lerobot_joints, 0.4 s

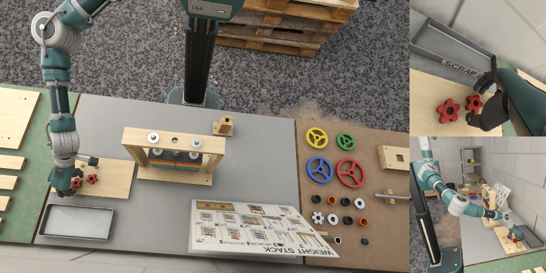R joints 51 51 -76 62 44 -35 50, 632 -405 40, 0 -2 -100, 95 -30 0, 46, tips 15 16 124, 23 77 125, 7 77 125, -10 40 66, -21 39 59. Torso joints 760. Base. Camera 719 0 933, -35 7 -93, -8 99 10
{"j1.pos": 51.1, "j2.pos": 51.0, "j3.pos": -75.6, "j4.pos": 62.0, "j5.pos": 44.2, "j6.pos": -35.2, "j7.pos": 49.9, "grip.pos": 48, "thumb_x.pos": 15.1, "thumb_y.pos": 16.4, "thumb_z.pos": 124.5, "index_x.pos": 23.4, "index_y.pos": 77.3, "index_z.pos": 125.1, "middle_x.pos": 6.6, "middle_y.pos": 77.2, "middle_z.pos": 125.0, "ring_x.pos": -9.8, "ring_y.pos": 40.4, "ring_z.pos": 66.0, "little_x.pos": -21.5, "little_y.pos": 39.4, "little_z.pos": 59.2, "t1.pos": 760.0, "forward.pos": 0.0, "left.pos": 0.0, "turn_left.pos": 0.0}

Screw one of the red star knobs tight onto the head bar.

{"j1.pos": 50.6, "j2.pos": 50.7, "j3.pos": -75.6, "j4.pos": 61.3, "j5.pos": 43.8, "j6.pos": -34.6, "j7.pos": 50.1, "grip.pos": 40, "thumb_x.pos": 15.1, "thumb_y.pos": 22.9, "thumb_z.pos": 124.5, "index_x.pos": 23.4, "index_y.pos": 72.3, "index_z.pos": 125.1, "middle_x.pos": 6.6, "middle_y.pos": 72.2, "middle_z.pos": 125.0, "ring_x.pos": -9.8, "ring_y.pos": 40.4, "ring_z.pos": 65.8, "little_x.pos": -21.4, "little_y.pos": 39.7, "little_z.pos": 58.5, "t1.pos": 759.9, "forward.pos": 0.1, "left.pos": 0.0, "turn_left.pos": 0.0}
